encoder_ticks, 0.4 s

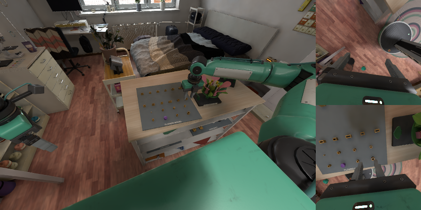R joints 94 72 -99 118 87 -84 55, 497 -366 984, 2 -1 -100, -14 -99 0, 34. L joints 98 66 -81 133 -77 100 -168, 411 284 1104, -1 1 -100, -83 -55 0, 110. Torso joints 658. Base. Camera 136 -19 1448, 60 -24 -76, -36 -93 1
3121,2866,917,3394,3043,1096,2669,34,3168,2798,1124,3562,1178,3187,138,110,658,0,0,2048

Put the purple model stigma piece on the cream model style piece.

3049,2706,871,3438,2956,1169,2888,34,3167,2798,1124,3563,1177,3186,139,110,659,0,0,2048
